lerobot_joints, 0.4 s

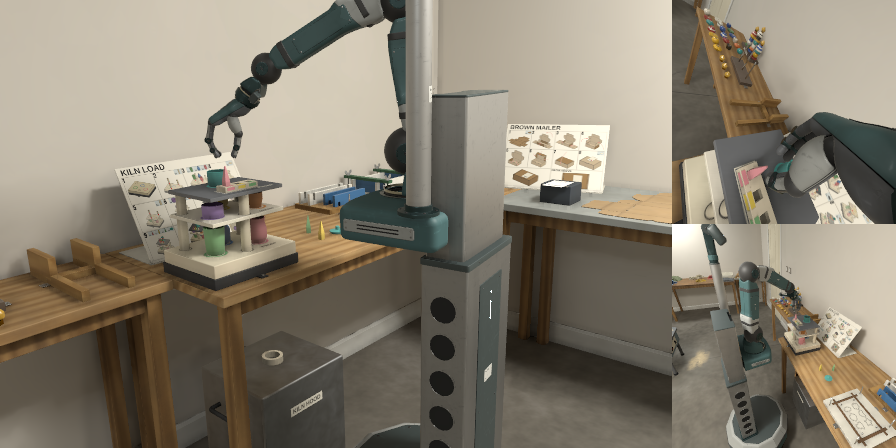R joints -24 -4 122 22 -3, 480 203 1130, 4 -2 -100, 89 46 3, 29, tips 15 25 124, 21 69 125, 4 69 126. Torso joints 650. Base. Camera -627 1252 1326, 57 -78 -25, -81 -58 -3
{"j1.pos": -24.3, "j2.pos": -3.5, "j3.pos": 122.3, "j4.pos": 22.4, "j5.pos": -3.5, "grip.pos": 30, "thumb_x.pos": 15.3, "thumb_y.pos": 25.0, "thumb_z.pos": 124.3, "index_x.pos": 20.9, "index_y.pos": 68.5, "index_z.pos": 125.2, "middle_x.pos": 4.2, "middle_y.pos": 68.6, "middle_z.pos": 125.7, "t1.pos": 649.7, "forward.pos": 0.0, "left.pos": 0.0, "turn_left.pos": 0.0}

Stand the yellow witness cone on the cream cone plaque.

{"j1.pos": -24.3, "j2.pos": -3.8, "j3.pos": 122.5, "j4.pos": 22.4, "j5.pos": -3.5, "grip.pos": 30, "thumb_x.pos": 15.5, "thumb_y.pos": 24.8, "thumb_z.pos": 124.3, "index_x.pos": 20.8, "index_y.pos": 68.6, "index_z.pos": 125.2, "middle_x.pos": 4.3, "middle_y.pos": 68.7, "middle_z.pos": 125.6, "t1.pos": 649.7, "forward.pos": -62.2, "left.pos": 4.1, "turn_left.pos": -8.0}
